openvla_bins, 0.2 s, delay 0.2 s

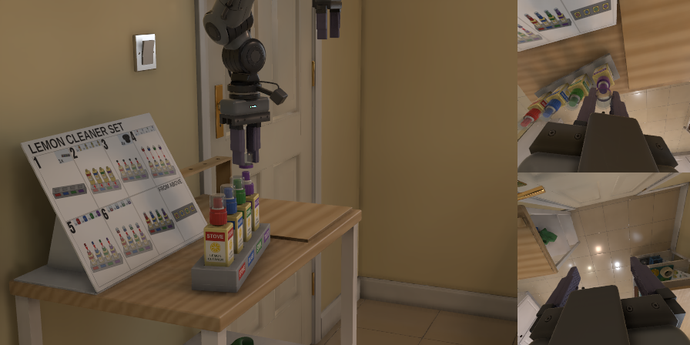R 205 -405 2334, 1 98 21, 43 -20 88, 94. L -27 -31 1637, 1 98 21, 75 -15 64, 28. Base. Camera 505, -1 -98 -21

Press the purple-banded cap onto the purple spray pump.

128 128 128 128 128 128 255 128 135 130 128 128 128 50 128 128 128
